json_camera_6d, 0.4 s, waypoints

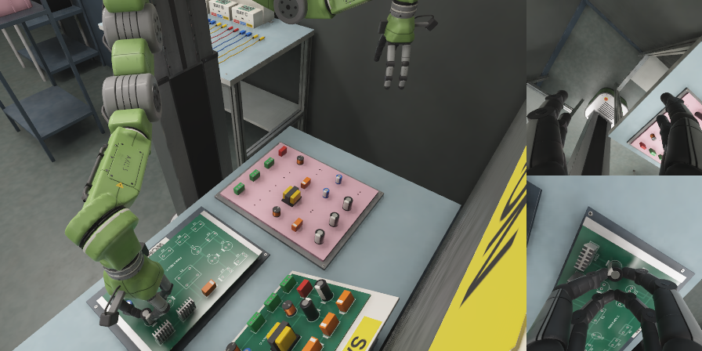R -217 248 673, 3 70 71, -99 -8 13, 14, tips 18 -13 145, 18 17 145, -18 4 145, -18 -5 145. L 344 -289 960, 3 70 71, -5 71 -70, 126, tips 18 74 147, 18 -74 147, -18 -74 147, -18 74 147. Base. Camera 682, -3 -70 -71
{"right": {"position": [-0.217, 0.248, 0.673], "rotation": [-0.146, 0.710, -0.689, -0.989, -0.082, 0.126], "gripper": 0.014, "thumb": [0.018, -0.013, 0.145], "index": [0.018, 0.017, 0.145], "middle": [-0.018, 0.004, 0.145], "ring": [-0.018, -0.005, 0.145]}, "left": {"position": [0.344, -0.289, 0.960], "rotation": [0.998, 0.010, -0.057, -0.047, 0.710, -0.702], "gripper": 0.126, "thumb": [0.018, 0.074, 0.147], "index": [0.018, -0.074, 0.147], "middle": [-0.018, -0.074, 0.147], "ring": [-0.018, 0.074, 0.147]}, "base": [0.000, 0.000, 0.000]}

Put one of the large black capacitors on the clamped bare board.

{"right": {"position": [-0.217, 0.248, 0.673], "rotation": [-0.157, 0.708, -0.689, -0.987, -0.089, 0.133], "gripper": 0.020, "thumb": [0.018, -0.017, 0.145], "index": [0.018, 0.020, 0.145], "middle": [-0.018, 0.007, 0.145], "ring": [-0.018, -0.008, 0.145]}, "left": {"position": [0.344, -0.289, 0.960], "rotation": [0.998, 0.011, -0.056, -0.047, 0.712, -0.701], "gripper": 0.126, "thumb": [0.018, 0.074, 0.147], "index": [0.018, -0.074, 0.147], "middle": [-0.018, -0.074, 0.147], "ring": [-0.018, 0.074, 0.147]}, "base": [0.000, 0.000, 0.000]}
